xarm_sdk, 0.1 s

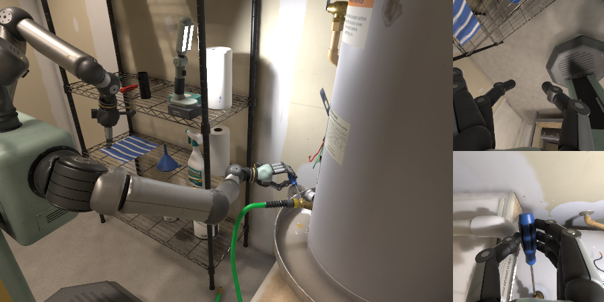R 779 -479 684, 63 -76 -16, 14 -8 99, 18, tips 0 -19 144, 23 16 146, 0 17 146, -23 18 146. L 382 106 866, 1 32 -95, -55 -79 -27, 45, tips 0 33 145, 23 -103 129, 0 -30 146, -23 -101 131. Camera -194 -815 1355, 73 49 -48, 55 -83 0
right.set_servo_cartesian([779.1, -478.9, 684.2, 99.0, 3.2, 40.2])
right.set_gripper_position(121)
right.move_thumb(0.0, -18.6, 143.8)
right.move_index(23.0, 16.5, 146.2)
right.move_middle(0.0, 17.1, 146.5)
right.move_ring(-23.0, 17.6, 146.4)
left.set_servo_cartesian([382.1, 106.0, 866.0, -164.1, 9.4, -32.2])
left.set_gripper_position(303)
left.move_thumb(0.0, 32.6, 144.6)
left.move_index(23.0, -102.6, 129.1)
left.move_middle(0.0, -30.1, 146.2)
left.move_ring(-23.0, -101.0, 130.6)

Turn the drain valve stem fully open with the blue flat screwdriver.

right.set_servo_cartesian([774.8, -481.8, 684.4, 99.1, 3.3, 40.1])
right.set_gripper_position(21)
right.move_thumb(0.0, 9.9, 129.1)
right.move_index(23.0, 1.1, 140.0)
right.move_middle(0.0, 0.7, 140.2)
right.move_ring(-23.0, 0.6, 139.7)
left.set_servo_cartesian([382.2, 106.3, 866.0, -164.1, 9.4, -32.2])
left.set_gripper_position(306)
left.move_thumb(0.0, 32.7, 144.6)
left.move_index(23.0, -102.2, 129.8)
left.move_middle(0.0, -29.9, 146.1)
left.move_ring(-23.0, -103.6, 128.1)
